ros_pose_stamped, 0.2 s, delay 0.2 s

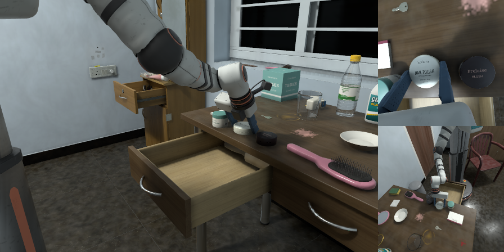R 394 -528 761, 41 -30 -86, -59 -81 0, 71. Camera -427 -505 1079, 91 20 -36, 21 -98 -2
pose: {position: {x: 0.3941, y: -0.5279, z: 0.7610}, orientation: {x: 0.916, y: -0.301, z: 0.253, w: 0.083}}
gripper: {position: 0.0707}

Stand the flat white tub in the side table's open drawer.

pose: {position: {x: 0.3940, y: -0.5279, z: 0.7854}, orientation: {x: 0.916, y: -0.301, z: 0.254, w: 0.083}}
gripper: {position: 0.0580}
